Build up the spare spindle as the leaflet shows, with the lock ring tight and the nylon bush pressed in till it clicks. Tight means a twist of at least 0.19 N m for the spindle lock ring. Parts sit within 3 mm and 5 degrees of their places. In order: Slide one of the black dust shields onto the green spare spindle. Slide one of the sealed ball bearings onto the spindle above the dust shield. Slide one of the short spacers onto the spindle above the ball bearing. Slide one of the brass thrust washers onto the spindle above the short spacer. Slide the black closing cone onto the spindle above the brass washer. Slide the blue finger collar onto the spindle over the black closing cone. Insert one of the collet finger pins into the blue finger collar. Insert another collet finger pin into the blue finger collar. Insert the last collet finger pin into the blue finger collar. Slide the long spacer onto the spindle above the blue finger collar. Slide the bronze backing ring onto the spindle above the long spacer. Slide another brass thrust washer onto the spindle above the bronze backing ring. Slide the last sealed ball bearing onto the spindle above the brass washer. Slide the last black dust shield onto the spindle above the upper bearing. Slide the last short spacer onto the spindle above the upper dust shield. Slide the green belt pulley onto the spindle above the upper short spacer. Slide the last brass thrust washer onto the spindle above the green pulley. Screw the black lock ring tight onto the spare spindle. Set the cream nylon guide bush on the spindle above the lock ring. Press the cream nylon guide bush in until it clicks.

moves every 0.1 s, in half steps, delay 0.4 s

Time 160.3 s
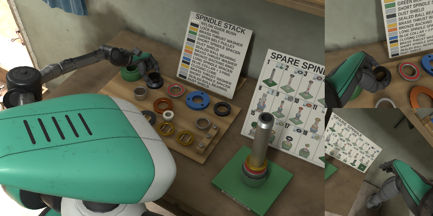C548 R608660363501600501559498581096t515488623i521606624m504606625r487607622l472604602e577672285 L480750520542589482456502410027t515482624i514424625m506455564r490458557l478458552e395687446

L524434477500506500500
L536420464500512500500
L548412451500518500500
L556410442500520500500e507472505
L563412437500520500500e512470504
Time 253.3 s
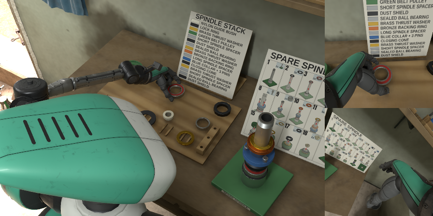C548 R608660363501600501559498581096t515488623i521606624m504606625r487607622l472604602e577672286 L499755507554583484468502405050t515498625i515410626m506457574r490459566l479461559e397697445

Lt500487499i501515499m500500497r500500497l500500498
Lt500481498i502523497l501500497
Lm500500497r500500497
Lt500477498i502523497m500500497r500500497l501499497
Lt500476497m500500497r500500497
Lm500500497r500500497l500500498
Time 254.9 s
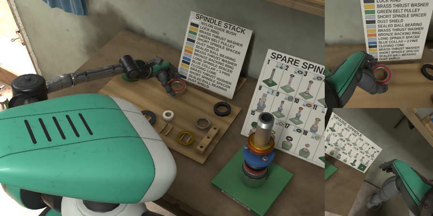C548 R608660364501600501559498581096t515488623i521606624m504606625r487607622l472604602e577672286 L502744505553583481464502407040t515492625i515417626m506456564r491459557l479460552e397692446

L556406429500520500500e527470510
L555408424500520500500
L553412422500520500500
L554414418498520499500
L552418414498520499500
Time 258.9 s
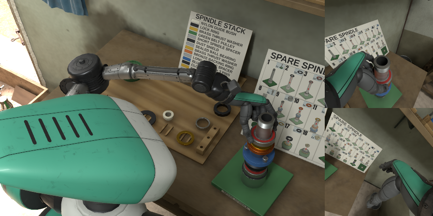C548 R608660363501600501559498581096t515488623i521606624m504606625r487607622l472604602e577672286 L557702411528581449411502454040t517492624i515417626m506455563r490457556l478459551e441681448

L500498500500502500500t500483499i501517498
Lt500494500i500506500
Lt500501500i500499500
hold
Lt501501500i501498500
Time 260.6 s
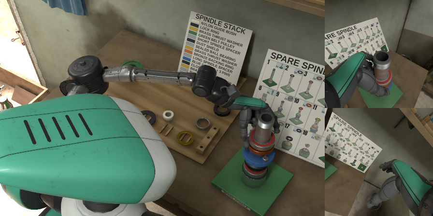C548 R608660363501600501559498581096t515488623i521606624m504606625r487607622l472604602e577672286 L557705411528581449411502454056t515502625i515404626m506456574r490460563l479461559e441682448

L449512550506472502500
L436524558507460505500
L426534562507452507500e430496509
L420540563507448507500e429496506
L415544564507448507500
L413546563506448509500
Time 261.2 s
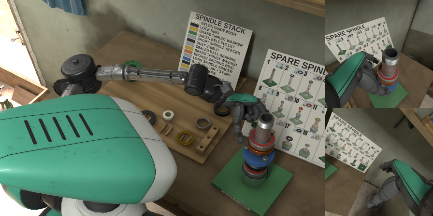C548 R608660363501600502559498581096t515488623i521606624m504606625r487607622l472604602e577672286 L550707419534583456419502442056t515502625i515404626m506456574r490460566l478461560e431682450

L413544563504448508500
L412544560504446508500e447508494
L410544561503446510500e451504492
L411542559501446508500e454506492
L409542558500446507500e453508491
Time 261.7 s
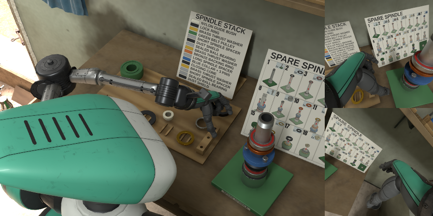C548 R608660363501600501559498581096t515488623i521606624m504606625r487607622l472604602e577672286 L529717436544587478453502412056t515502625i515404626m506456574r490460566l478461560e413683450

L408540557501446506500
L406538556500446503500
L406536556500446503500
L406534553499446502500
L406532548499446502500
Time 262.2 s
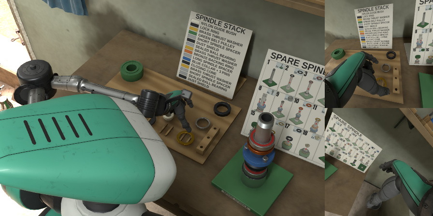C548 R608660363501600501559498581096t515488623i521606624m504606625r487607622l472604602e577672286 L506728451545589501498502400056t515502625i515404626m506456574r490460566l478461560e400685448

L414530541500448503500e471500489
L423528536500456503500
L439526527502468501500
L451524517500480500500
L474514506500490500500
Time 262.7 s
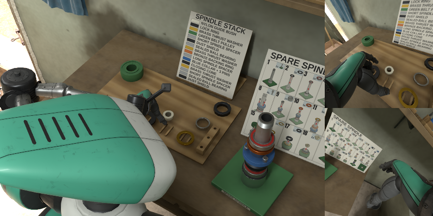C548 R608660363501600502559498581096t515488623i521606624m504606625r487607622l472604602e577672286 L481737465539590520544501410056t515502625i515404626m506456574r490460566l478461560e390687443

hold
L500500500
hold
L502502501
L505516503
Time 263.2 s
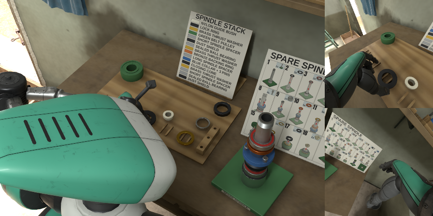C548 R608660363501600501559498581096t515488623i521606624m504606625r487607622l472604602e577672286 L469742470534590528561502421056t515502625i515404626m506456574r490460566l478461560e385687441

L510534507
L515546510
L515548510
L514542508
L508532506
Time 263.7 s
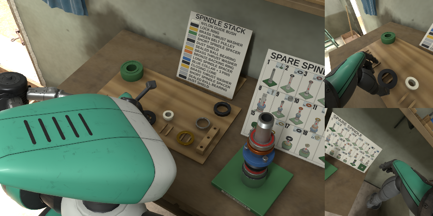C548 R608660363501600501559498581096t515488623i521606624m504606625r487607622l472604602e577672286 L470744471533590529562502421056t515502625i515404626m506456574r490460566l478461560e387689442

L505516503
hold
hold
hold
Lt500495500i500505500
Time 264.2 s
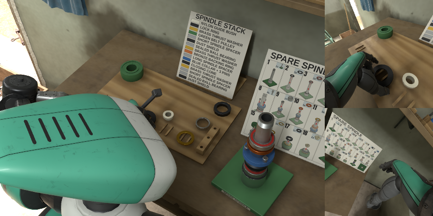C548 R608660363501600501559498581096t515488623i521606624m504606625r487607622l472604602e577672286 L473755473533590529562502421056t515502625i515404626m506456574r490460566l478461560e391692443

Lt500489500i500510500
Lt500489500i500511500
Lt500496500i500503500
Lt500492500i501507500m500500498r500499498l501499498
Lt500487500i501513500m500500497r500500497
Lt500486500m500500497l501500497
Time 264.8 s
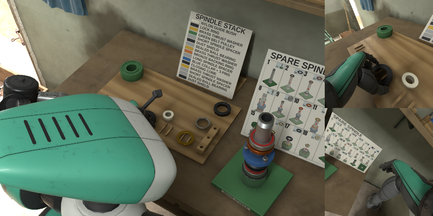C548 R608660363501600501559498581096t515488623i521606624m504606625r487607622l472604602e577672286 L473755473533590529562502421046t516495624i515412626m506456574r490460566l478461560e391692443

Lt500484499i500515499m500500497r500500497l501500497
L500492500m500500497r500500497
L501474498m500500497r500500497l500500498
L511450495500502500500i501515500m500500497r500500497l500500498e502480504
L524430487499506502500e509476509
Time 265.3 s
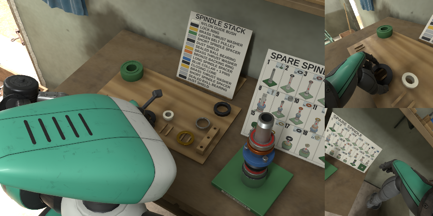C548 R608660363501600501559498581096t515488623i521606624m504606625r487607622l472604602e577672286 L473755473533590529562502421045t515494625i515413625m506456571r490460563l479461557e391692443

L540414479499514502500t501485500m500500497r500499497l500499498e519476511
L554404470500520500500e527474514
L567396462500526500500m500500497l500499498
L572396458500528500500
L573400454500528500500m500499498r499499499l500499499
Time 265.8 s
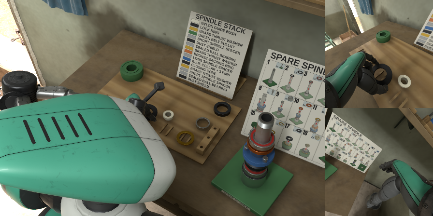C548 R608660363501600501559498581096t515488623i521606624m504606625r487607622l472604602e577672286 L476744471534590527559502419044t515494624i515412625m506456567r490460559l479460554e391689444

L575404450500528500500
L576408446500530500500
L577410444500530500500r500498499e569462510
L579412441501530498500e573456505
L580416439501530498500e576458500
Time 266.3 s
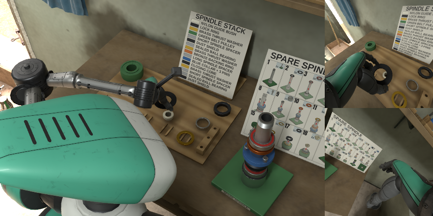C548 R608660363501600501559498581096t515488623i521606624m504606625r487607622l472604602e577672286 L496716460540590518537502407045t515494625i515413625m506455563r490458557l478459551e405681449

L581422435500530500500e580460495
L583426432498530499500
L586430429498530499500
L587436427500532500500
L589444424501532498500e581466472
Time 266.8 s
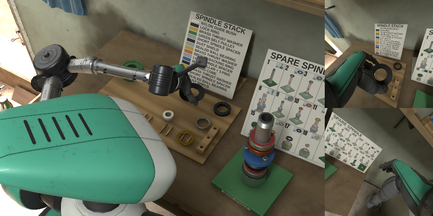C548 R608660363501600501559498581096t515488623i521606624m504606625r487607622l472604602e577672286 L517694444543590507511502401045t515494625i515413625m506455563r490457556l478458551e424671450

L591456418500530497500e580470467
L589470421500528497500e577480464
L584486427500526497500e571486462
L572502441500520500500
L556514456500512500500
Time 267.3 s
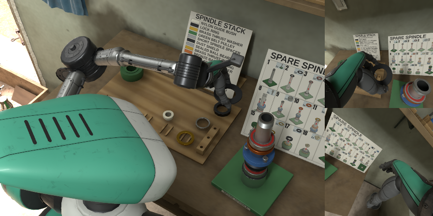C548 R608660363501600501559498581096t515488623i521606624m504606625r487607622l472604602e577673286 L540679424543590495484502401045t515494625i515413625m506455563r490457556l478458551e446663444

L536518474
L517520490
L503514500500500497500
hold
hold
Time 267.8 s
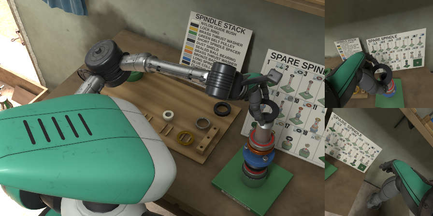C548 R608660363501600501559498581096t515488623i521606624m504606625r487607622l472604602e577672285 L557679410541590488470501405045t515494625i515413625m506455563r490457556l478458551e461661436

hold
hold
L500508497500492500500
L500514497500482500500
L501516496500470500500e522484479
L501514496500462500500e524464470
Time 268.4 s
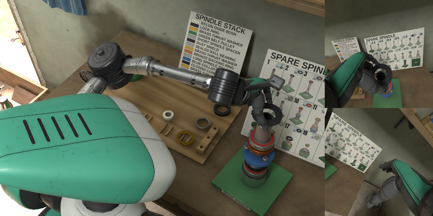C548 R608660363501600501559498581096t515488623i521606624m504606625r487607622l472604602e577672285 L557681410542590488470502405045t515494625i515413625m506455563r490457556l478458551e461663437

L499512494500458500500e524448460
L500508497500458500500e520446458
L498508499502472501500e517470470
Le508488486
hold
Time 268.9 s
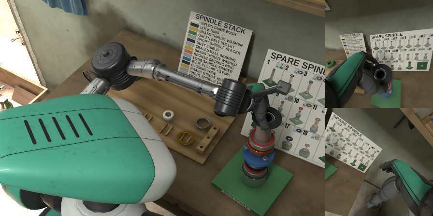C548 R608660363501600501559498581096t515488623i521606624m504606625r487607622l472604602e577672285 L557684410544590497492501400045t515494625i515413625m506455563r490457556l478458551e465656431

hold
L499496502500500493500
L497490500500502486500
L497488500499508487500
L496490502499518494500
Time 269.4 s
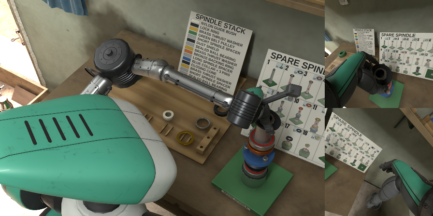C548 R608660363501600501559498581096t515488623i521606624m504606625r487607622l472604602e577673286 L557685409543590505508502400045t515494625i515413626m506455563r490457556l478458551e467652427

L498498503500528500500
L498506503500538500500
L499510502500544500500
L499510504500542500500
L499504502500528500500
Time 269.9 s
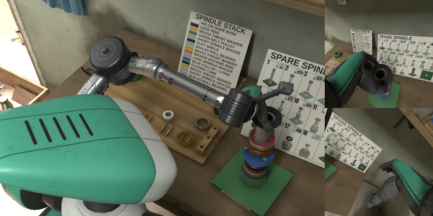C548 R608660363501600502559498581096t515488623i521606624m504606625r487607622l472604602e577673286 L557683410550587501500501400045t515494625i515413626m506455563r490457556l478458551e463653432

Le487500508
L498500499
hold
hold
hold
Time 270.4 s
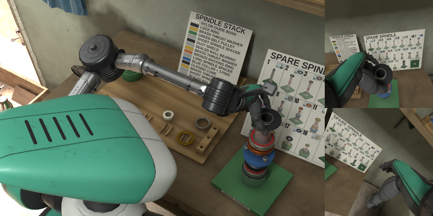C548 R608660364501600501559498581096t515488623i521606624m504606625r487607622l472604602e577672286 L557685410548587486470502405045t516494625i515413626m506455563r490457556l478458551e455657438

L497506500497492488500
L496514499494482478500
L496522499494478484500
L498524499497478493500
L500532497501474498500
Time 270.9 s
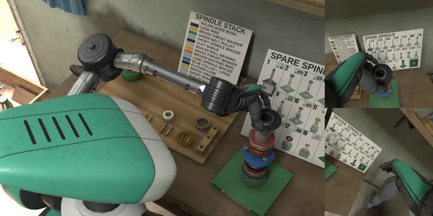C548 R608660363501600501559498581096t515488623i521606624m504606625r487607622l472604602e577672286 L557685410548586486470502405045t516494625i515413626m506455563r490457556l478458551e455657439

L500540497500468500500
L498544496500466500500e541504473
L498544496500466500500
L500538497500470500500
L500532497500474500500
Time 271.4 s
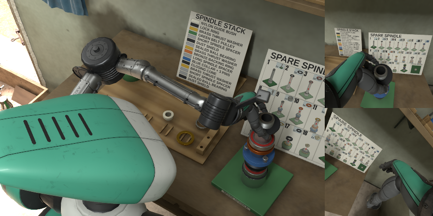C548 R608660363501600501559498581096t515488623i521606624m504606625r487607622l472604602e577672286 L557692410559581496491502400045t516494625i515413626m506455563r490457556l478458551e460660437

L500522497502482501500
L498514499502488501500
L500506500500494500500
hold
hold
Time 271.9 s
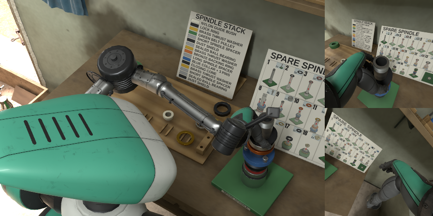C548 R608660363501600501559498581096t515488623i521606624m504606625r487607622l472604602e577672286 L557702409558581511517501401045t516494625i515413626m506455563r490457556l478458551e468663431

Lt500488500i501511500
Lt500496500i500504500
Lt500501500i500499500
Lt500501500i500499500
Lt500502500i500498500
Lt500502500i500498500
Lt500506500i500494500m500500502r500501501l500501501
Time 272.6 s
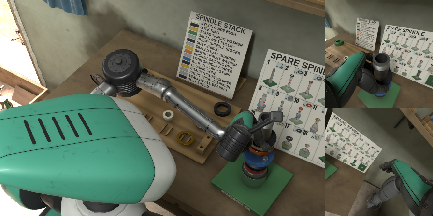C548 R608660363501600501559498581096t515488623i521606624m504606625r487607622l472604602e577672286 L557703409557581514521502402046t515495625i515412625m506455563r490457556l478458551e469663430

Lm500501506r500500503l500502504
Lm500502507r500501504l500501503
Lm500501507r500503505l501502503
Lm500500506r500502506l501501504
Lr500500504l501501504
L496496499r500499503l500499503
L476486500r500500502l500500502
L452478502m500500501
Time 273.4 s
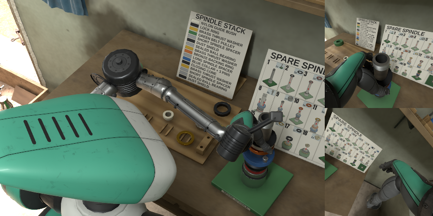C548 R608660363501600501559498581096t515488623i521606624m504606625r487607622l472604602e577672286 L557703409557581514521502402056t515502625i515405625m506457571r490459561l478461555e469663430

L427480519e445484539
L415494543499498502500e427494551
L417518571499496502500e413508556
L429542589499494502500e410524554
L443564600500494500500e414532544
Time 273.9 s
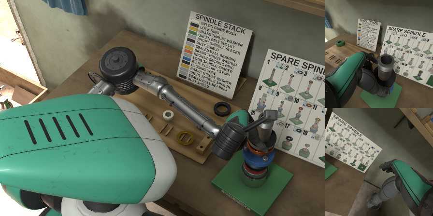C548 R608660363501600502559498581096t515488623i521606624m504606625r487607622l472604602e577672286 L551700410558581514521502402056t515502625i515405625m506456574r490459566l478461559e463661435

L454574598500494500500e420536536
L460578597500492500500e430536526
L462584594499492502500e436540521
L464586592500494503500e440538516
L464588588502494501500e445538512
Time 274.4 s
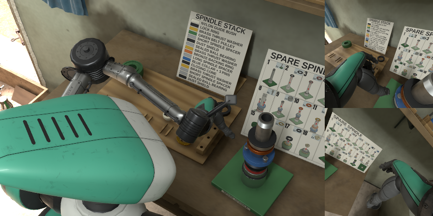C548 R608660363501600501559498581096t515488623i521606624m504606625r487607622l472604602e577672286 L532709430557581516524501403056t515502625i515405625m506456574r490459566l478461560e441667447

L464582578e451534507
L465574566500496500500e455530505
L468556551e462522502
L472542536e470516501
L482520519
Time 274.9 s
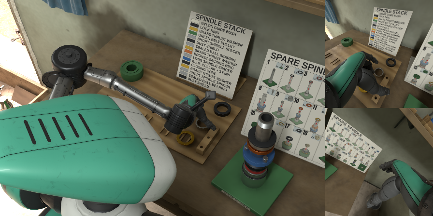C548 R608660363501600502559498581096t515488623i521606624m504606625r487607622l472604602e577672286 L522731454555581519530502405056t515502625i515405625m506456574r490459566l478461560e426677451

L494508505
hold
hold
L500498500
hold
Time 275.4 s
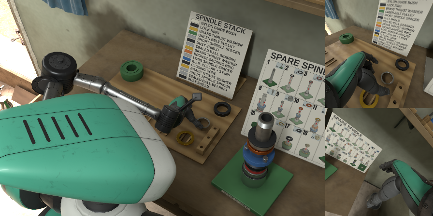C548 R608660363501600501559498581096t515488623i521606624m504606625r487607622l472604602e577672285 L516742464555581520531502405056t515502625i515405625m506456574r490459566l478461560e419680451

L503508502t499495500i500505500
L514524505t499490500i500511500
L523540506t500489500
L527548507t500497500i500503500m500500499
L524546507i500501500m499500500e531518498
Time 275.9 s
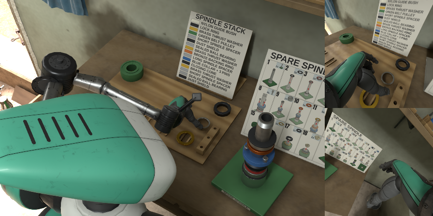C548 R608660363501600501559498581096t515488623i521606624m504606625r487607622l472604602e577672285 L516743464555581520531502405055t515501625i515406626m506456574r490459566l478461560e420681451

L518538506t500502500
L512524504t500495500i501506500m500500499l501500499
Lt500500499i500501500m501500500l501500500
Lt499497500i500501500
Lt499496500i500504500
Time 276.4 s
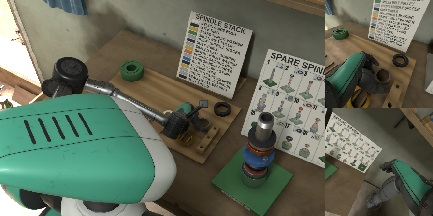C548 R608660363501600501559498581096t515488623i521606624m504606625r487607622l472604602e577672286 L522754466555581520531502405043t515494625i515414626m506457574r490459566l478461560e427686450

Lt500490500i501510499m500500497r500500498l500499498
Lt500489500i501512499r500500497l501500497
Lt500485498i501514498m500500497r500500497l501500497
Lt499486498i501512498m500500497r500500497l501500497
Lt499485498i501513498m500500497r500500497
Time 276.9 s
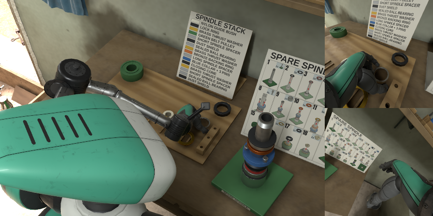C548 R608660363501600502559498581096t515488623i521606624m504606625r487607622l472604602e577672286 L523755466555581519531502405036t516490625i515421625m507456573r490459565l479461559e428686450

Lm500500497l500500498
Li501514498m500500497r500500497l500500498
L500492500m500500497l500500498
L500476500t499485498m500500497r500499497l500499498
L503452500
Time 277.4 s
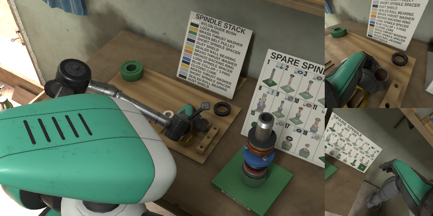C548 R608660363501600501559498581096t515488623i521606624m504606625r487607622l472604602e577672286 L523755466555581520531502405028t516485624i515426625m507456568r490460561l479461555e428686450

L505430496t501485498m500499498l500499499e493466503
L509410491500502500500t502485498m500499498r499499499l500499499e493456503
L516392484500506500500e494452501
L524386477500508500500e498454499
L530384472500512500500r500499499l500499499e509450494
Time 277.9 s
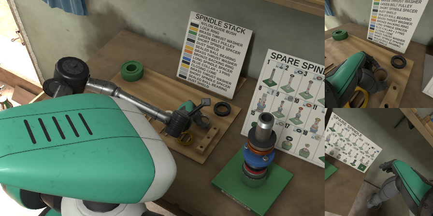C548 R608660364501600501559498581096t515488623i521606624m504606625r487607622l472604602e577672286 L523747465555581520531502405028t515485624i515426625m507456564r490459557l479460552e427683451

L533388464500514500500e512452494
L536390460500516500500e519454491
L538396454500516500500e521458491
L542398449500518500500e527454487
L542404441500520500500
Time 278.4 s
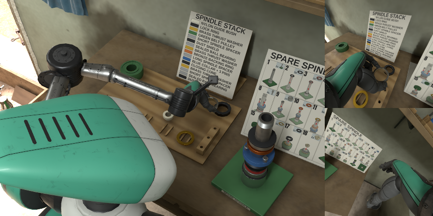C548 R608660363501600502559498581096t515488623i521606624m504606625r487607622l472604602e577672286 L529718459556581515523502403029t516485624i515426625m507455563r490458556l478458551e427670450

L543406437500520500500
L541414429500520500500
L543420423500522500500e542460476
L543428415500522500500e540462475
L542436410500522500500e545466471
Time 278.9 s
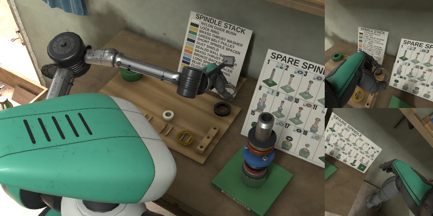C548 R608660363501600501559498581096t515488623i521606624m504606625r487607622l472604602e577672285 L540693445558581506507502400029t516485624i515426625m507455563r490457556l478458551e435660447

L539452408498520499500e548474471
L538470409500518497500e548480471
L530494423501512498500e542490476
L522516445e537498480
L513524468
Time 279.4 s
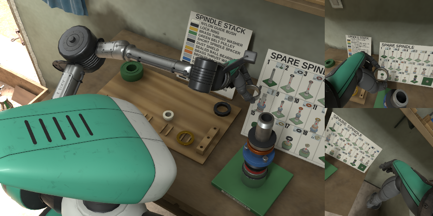C548 R608660363501600501559498581096t515488623i521606624m504606625r487607622l472604602e577672286 L551676423558582494488501401029t516485624i515426625m507455563r490457556l478458551e446651440

L507522487
L501514498498500499500
hold
hold
hold
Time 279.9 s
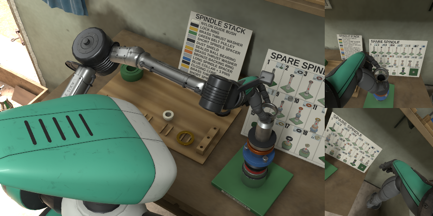C548 R608660363501600501559498581096t515488623i521606624m504606625r487607622l472604602e577672286 L557678410558581492483502401029t516485624i515426625m507455563r490457556l478458551e454650435

hold
L500508500
L500516500
L500522500
L500522500
L500522500
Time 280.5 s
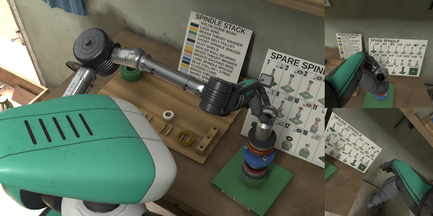C548 R608660363501600501559498581096t515488623i521606624m504606625r487607622l472604602e577672286 L557680410558581491483501401029t516485624i515426625m507455563r490457556l478458551e454651436

L500524500
L500534500
L498548499e502512504
L498558499
L500554500
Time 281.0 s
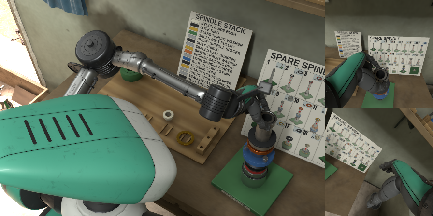C548 R608660363501600501559498581096t515488623i521606624m504606625r487607622l472604602e577672286 L557686410558581491483501401029t516485624i515426625m507455563r490457556l478458551e455653437

L500542500
L498528499
hold
L500502500500498500500
hold
